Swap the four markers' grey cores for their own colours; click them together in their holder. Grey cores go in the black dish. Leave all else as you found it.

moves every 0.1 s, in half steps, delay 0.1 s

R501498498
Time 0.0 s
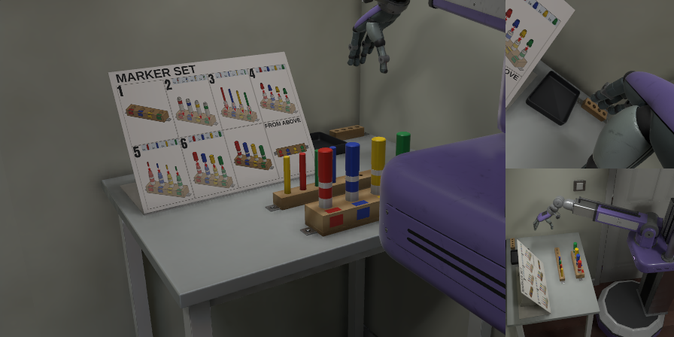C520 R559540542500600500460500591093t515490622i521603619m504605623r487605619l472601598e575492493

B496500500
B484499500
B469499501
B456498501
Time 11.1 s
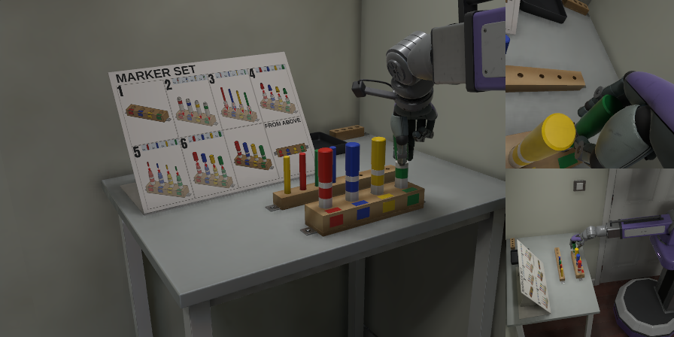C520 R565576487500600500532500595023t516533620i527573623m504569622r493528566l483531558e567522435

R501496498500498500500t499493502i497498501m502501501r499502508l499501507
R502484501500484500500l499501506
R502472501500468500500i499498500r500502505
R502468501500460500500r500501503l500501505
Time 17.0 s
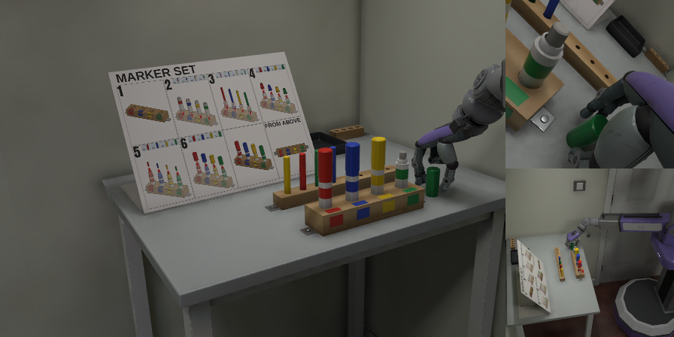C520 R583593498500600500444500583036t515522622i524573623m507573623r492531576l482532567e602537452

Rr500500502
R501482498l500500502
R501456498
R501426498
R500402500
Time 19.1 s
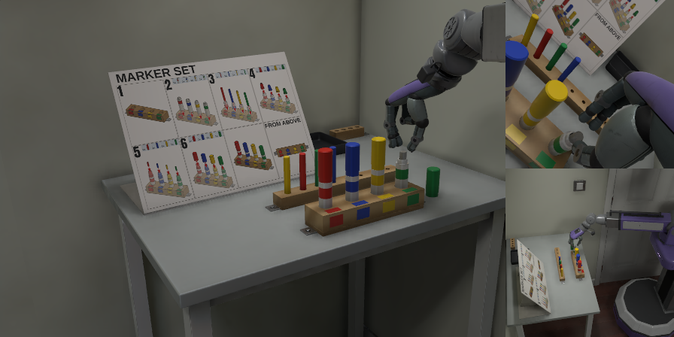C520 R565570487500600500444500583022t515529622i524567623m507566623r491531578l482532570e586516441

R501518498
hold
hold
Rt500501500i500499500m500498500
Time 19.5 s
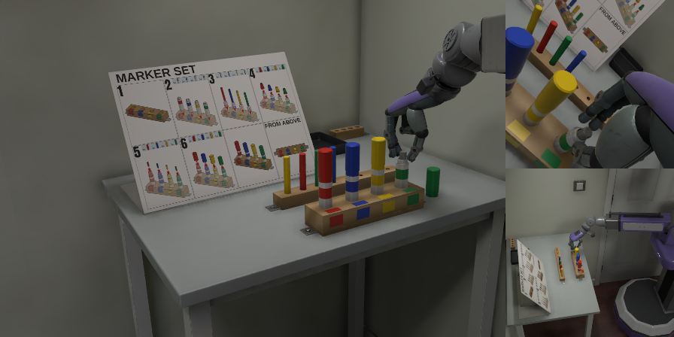C520 R565573487500600500444500583022t515529622i524566623m507566623r492531578l482532570e586520441

Rt500504500i500496500m500495500
Ri500496500m500495500
Rt500504500i500495499m500495500
Rt500504500i500496499m500495500
Rt500504500m500495500
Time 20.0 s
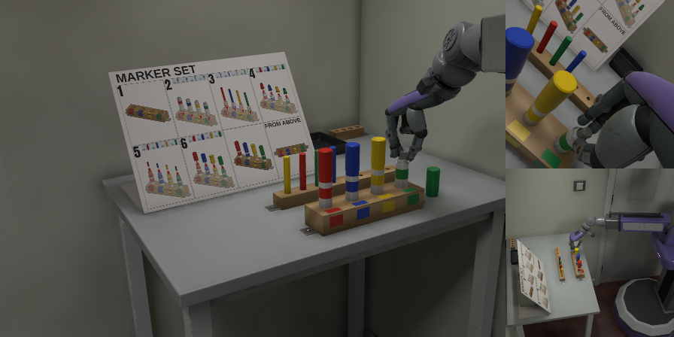C520 R565573487500600500444500583013t515533622i524561623m507560623r492531578l482532570e586520441

Rt500504500m500495500
Rt500499500i500501500m500499500
hold
hold
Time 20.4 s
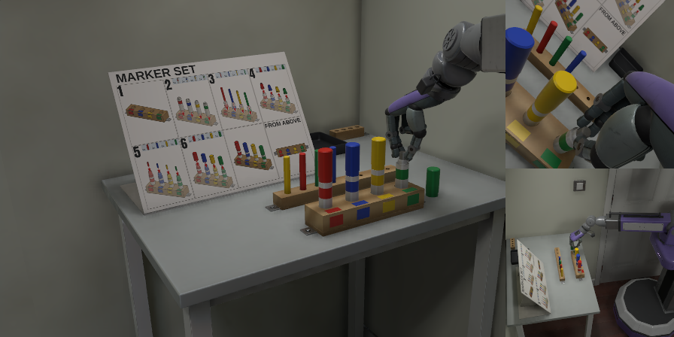C520 R565573487500600500444500583009t515534622i524559622m507557624r492531578l482532570e586520441

hold
Rt500505499i500503501m500497499r500500499l501500500
Rr500499496l501500497
Rt500505499l501499496
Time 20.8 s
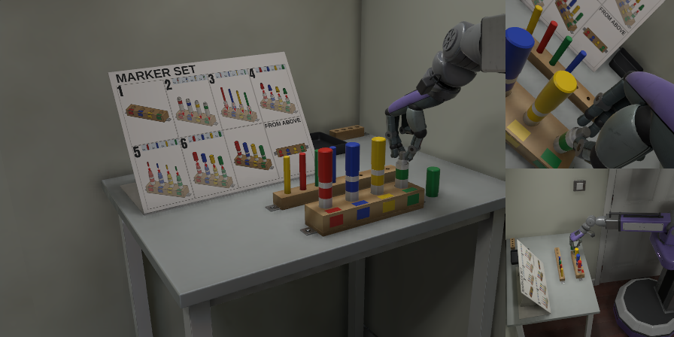C520 R565573487500600500444500583009t515535622i524562623m507556623r492531578l482532570e586520441

Ri500499500m499496499r500499496
Rm499495498r500499496l501499497
Rt500504499r500499496
Rt500504499i500499500m500497499
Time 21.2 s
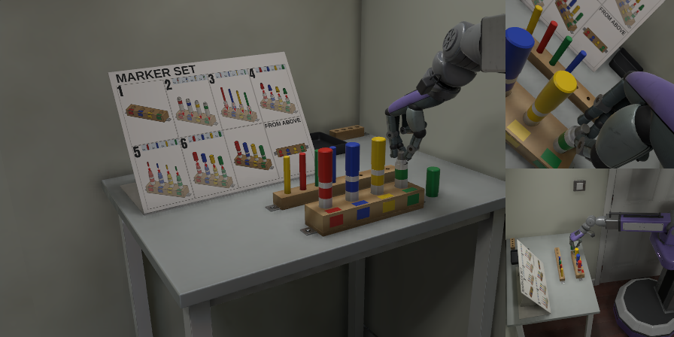C520 R565573487500600500444500583005t516537621i524562623m506554622r492530573l482531565e586520441

R500492500m500498500
R500480500r500500498
R501462498i499498500
R501444498t500504499i499497499
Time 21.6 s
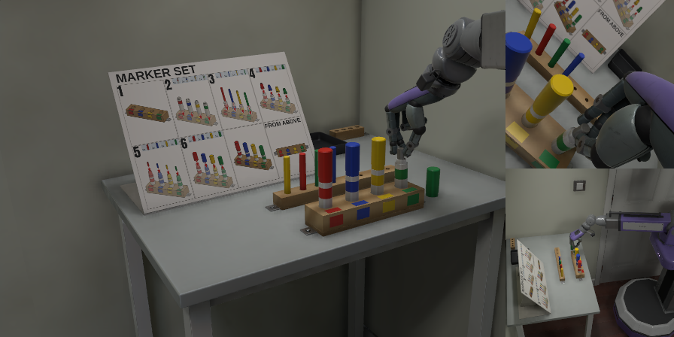C520 R565571487500600500444500583004t516538621i524562623m506553623r492529571l482531564e586518441

R501432498l501501500
R502424501
R502426501
R501432498
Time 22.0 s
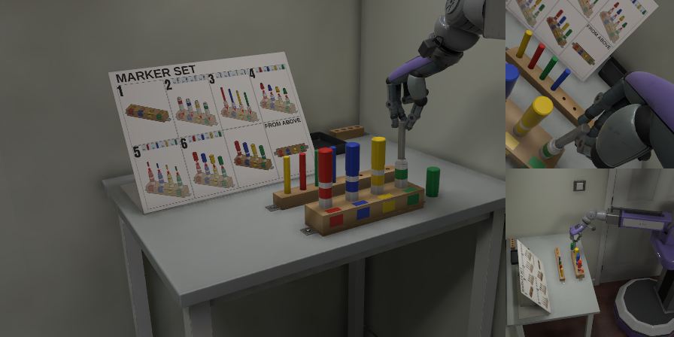C520 R565557487500600500444500583003t515539621i523562622m506552623r492530571l483531563e586508441

R499442502
R496450507
R489464526500504500500
R478478554500510500500
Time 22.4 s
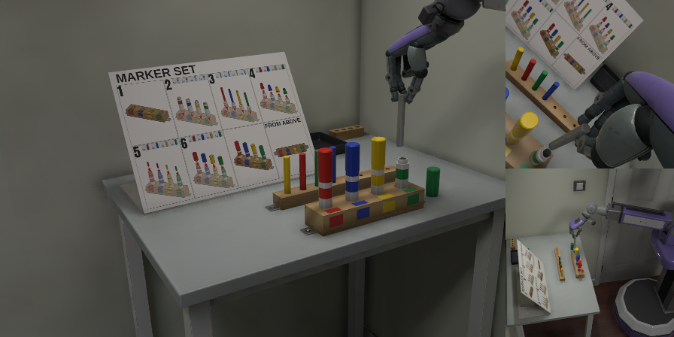C520 R564545488500600500444500583003t515539621i523562622m506552623r492530571l483531563e586498441

R474492579500516500500
R481500592500520500500
R490504596502522501500
R498506598502522501500
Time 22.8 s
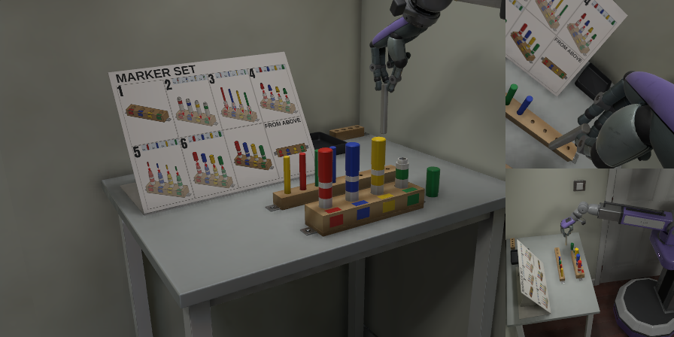C520 R560544504500600499454501589003t515539621i523562622m506552623r492530571l483531563e580495454

R501506596502522501500l501500500
R504506595502522501500r500500498
R503504583503520499500
R504504565503516499500l501500500
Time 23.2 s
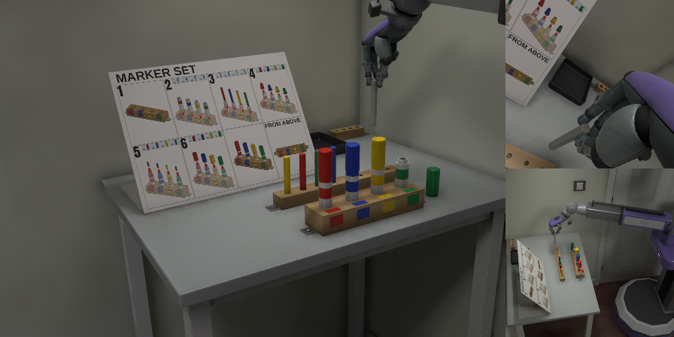C520 R560546524500600499468500595003t515539621i523562622m506552623r492530570l483531563e577496472

R503502542503512499500
hold
R501498503
hold
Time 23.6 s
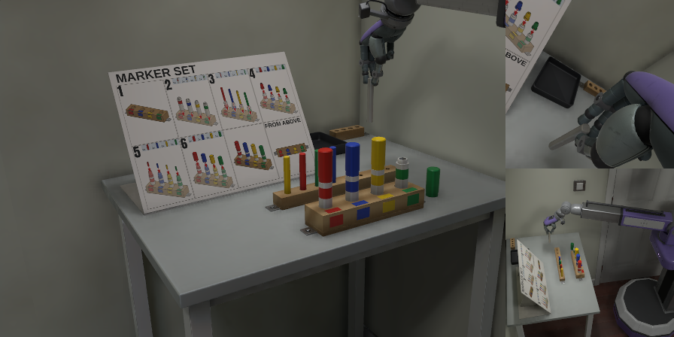C520 R560546532500600500475500597003t515539621i523562622m506552623r492530570l483531563e575497481

hold
B504500500
B513500500
B527501500
B539502500
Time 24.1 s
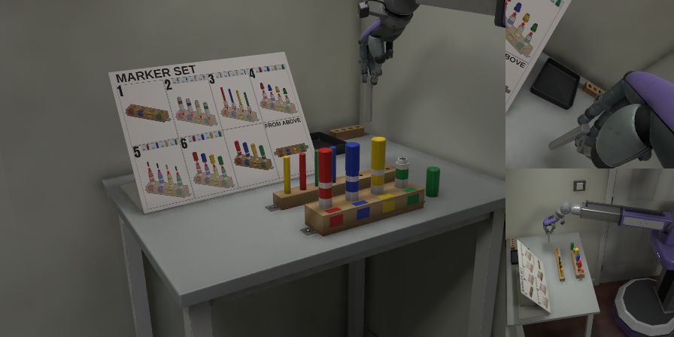C520 R559546533500600501475499597003t515539621i523562622m506552623r492530570l483531563e574497483

B547502500
B550501500
B548501500
B542502500
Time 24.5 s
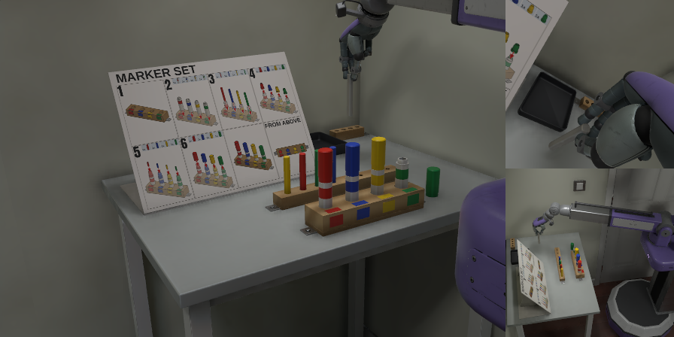C520 R551546551500600501475499597003t515539621i523562622m506552623r492530570l483531563e565497499

B532501500
R503494495 B519501500
hold
hold
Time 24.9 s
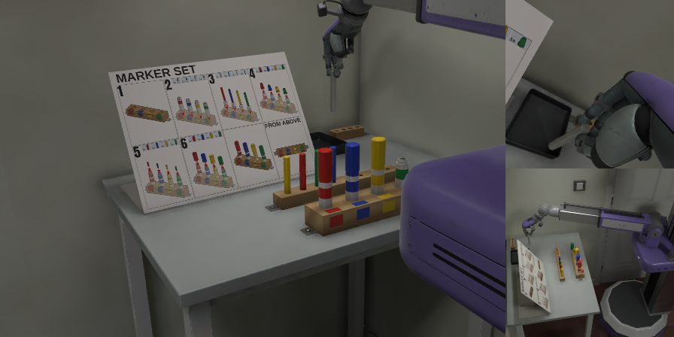C520 R544547564500600500475500597003t515539621i523562622m506552623r492530570l483531563e559497512

hold
hold
hold
hold
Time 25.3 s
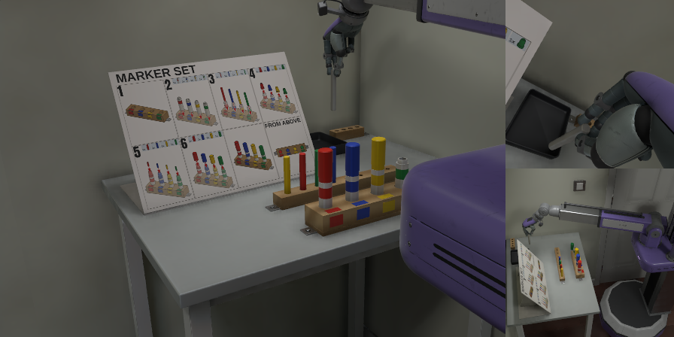C520 R545546563500600501475499597003t515539621i523562622m506552623r492530570l483531563e559497512

hold
R483512507504494502500
R461530518507486504500
R439548529512480504500
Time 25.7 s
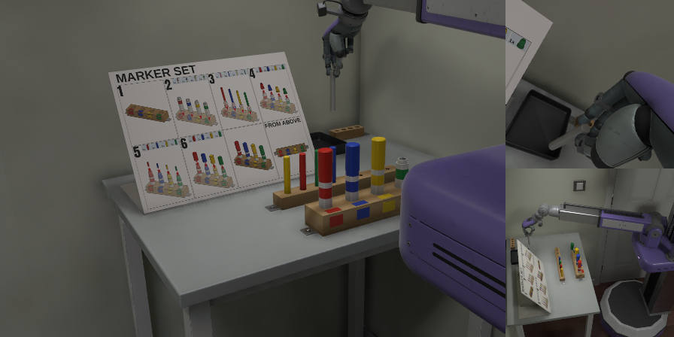C520 R543547564500600501473499596003t515539621i523562622m506552623r492530570l483531563e558498513

R430558533513476505500
R430568533514476507500
R438574531512478507500t501505498m500498499
R458576519509486505500r499500498l501500500
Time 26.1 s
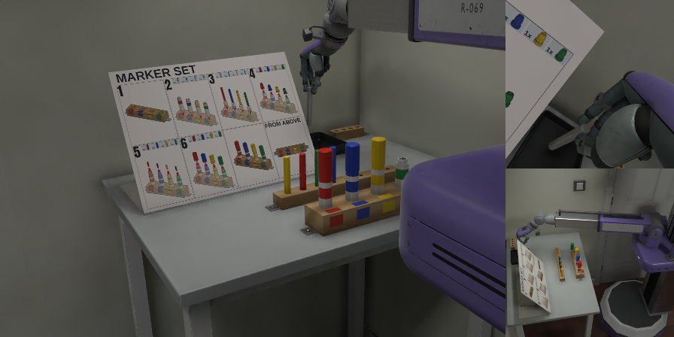C520 R530559571496599509459490591003t515539621i523562622m506552623r492530570l483531563e552511518

R477570508l501500499
R492552502r500500497
R502534501t500503499m501500500r500500498l501500500
R515520506500500500500r500500499l501500501
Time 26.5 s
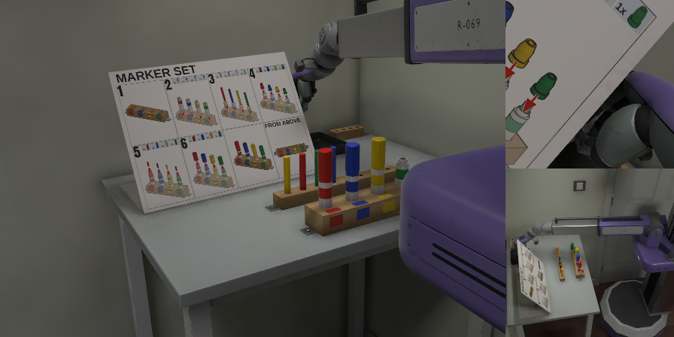C520 R523573574493599512453486587002t516539621i523562623m506552622r492529569l483531562e548524521

R529512513r499500500l501500502
R542512520m499500500r499500501
R550518524
R553526528i500497500m499499499
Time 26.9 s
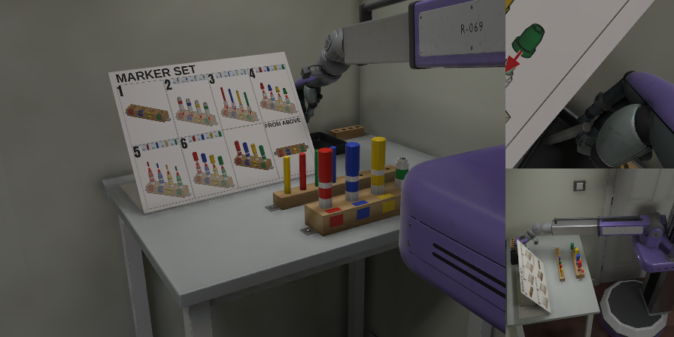C520 R528577577493599512453486587003t515539621i523562623m507552622r492529570l483531562e552528523

R550536529t501503499
R541544526
R535548523
R525548518
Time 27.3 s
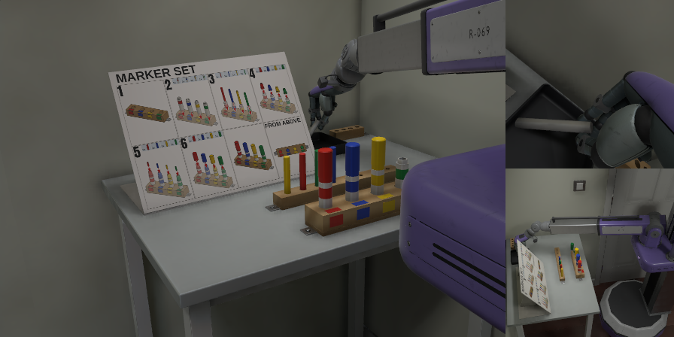C520 R538585583493599512453486587001t515540621i524561623m506551622r492529570l483531563e561534530

R518544514
R508526506t500501500i500501500l500500501
Rt500499500l500500499
Rm500501500l501500500
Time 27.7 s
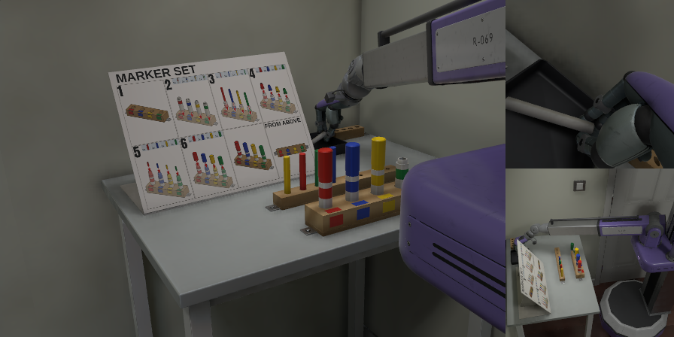C520 R542593586493599512453486587000t515541621i524560622m506551622r492529570l482531563e564542533

R501496498t500498500i500501500m500502500l501500500
Rt500494501i500504501m500509501r500501503l500501502
Rt500491501i500507500m500513501l500502504
Rt500492501i500505500r500501503l500501504
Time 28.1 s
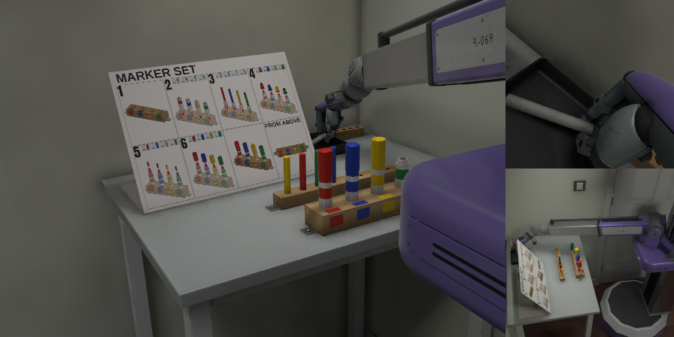C520 R542594586493599512453486587005t515538621i524562623m506555622r491530571l482531563e564542533

Ri500502500r500501503
Ri500499499r500501503l500501502
Rt500499500m501501500r500501503l500501502
Ri500499500l500501502
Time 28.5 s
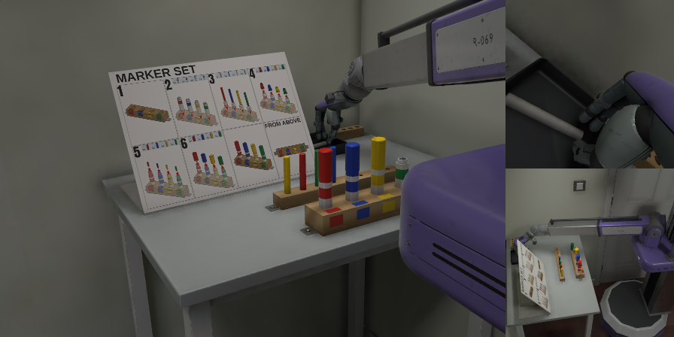C520 R542594586493599512453486587020t515530622i523566623m506565623r492531576l482532567e564542533

Rl500500503
Rr500500501
hold
hold
R501474498
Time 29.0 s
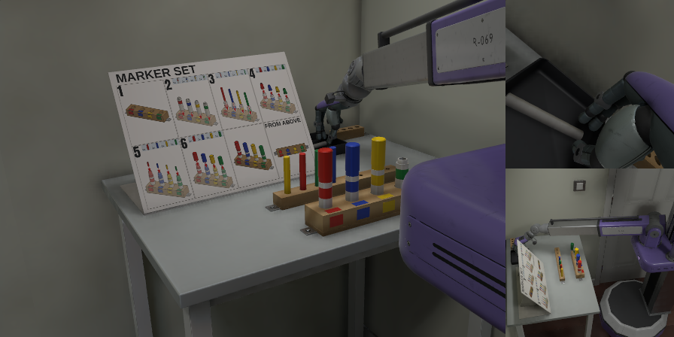C520 R542594586493599512453486587020t515530622i523566623m507566623r492532578l482532570e564542533

R503450499
R506424497
R514412496
R523410492
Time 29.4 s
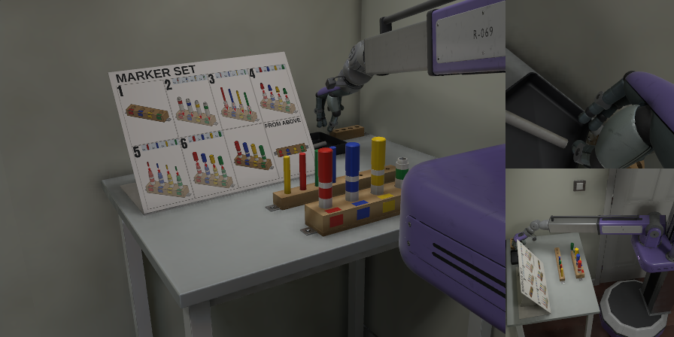C520 R542583586493599512453486587020t515530622i523566623m507566623r492532578l482532570e564534532

R528414490
R527428492
R524450493
R516472495
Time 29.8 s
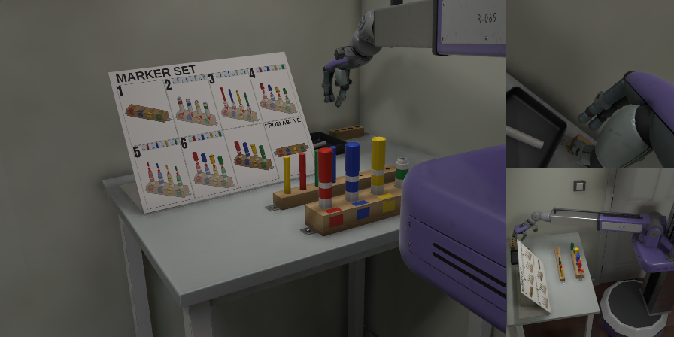C520 R548567584493599512454486587020t515530622i523566623m507566623r492532578l482532570e569520530

hold
hold
hold
B496500500
B485499500
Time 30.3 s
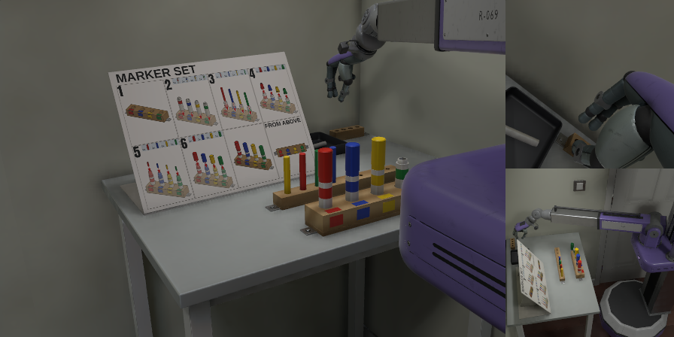C520 R549565584493599512453486587020t515530622i523566623m507566623r492532578l482532570e570517530

R502494496 B469498500
B456497500
B447497500
B445497500
